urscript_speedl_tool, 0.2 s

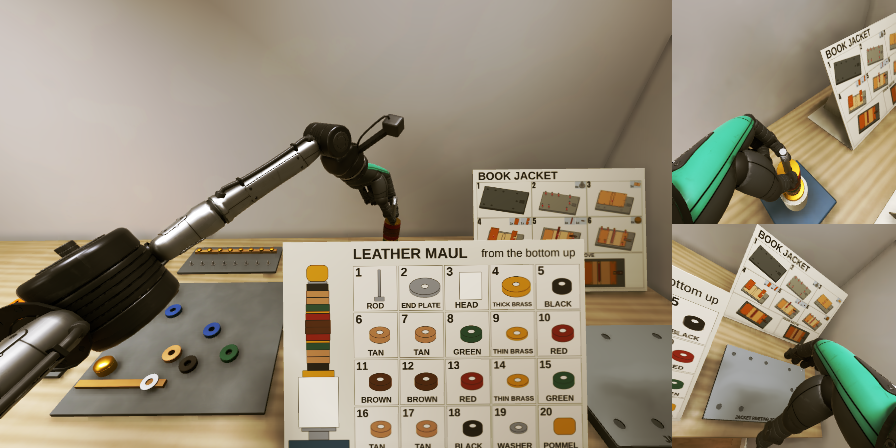R 446 213 190, 0 100 0, 33 0 95, 96, tips 15 -12 123, 21 106 124, 4 106 125, -13 107 122, -28 104 102. L 119 251 485, 44 88 -17, -35 0 -93, 7, tips 14 -30 125, 16 -59 126, 6 -45 67, -10 -42 59, -21 -41 53. Base. Camera 464, 0 49 87, 100 1 0

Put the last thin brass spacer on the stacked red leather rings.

speedl(in_tool([0.000, 0.000, 0.000, 0.00, 0.00, 0.00]), a=5) # right
rq_move(0) # right
set_thumb([0.000, 0.000, 0.000]) # right
set_index([0.000, 0.000, 0.000]) # right
set_middle([0.000, 0.000, 0.000]) # right
set_ring([0.000, 0.000, 0.000]) # right
set_little([0.000, 0.000, 0.000]) # right
speedl(in_tool([0.000, 0.000, 0.000, 0.00, 0.00, 0.00]), a=5) # left
rq_move(255) # left
set_thumb([0.000, 0.000, 0.000]) # left
set_index([0.000, 0.000, 0.000]) # left
set_middle([0.000, 0.000, 0.000]) # left
set_ring([0.000, 0.000, 0.000]) # left
set_little([0.000, 0.000, 0.000]) # left
set_base([0.000, 0.000, 0.00])
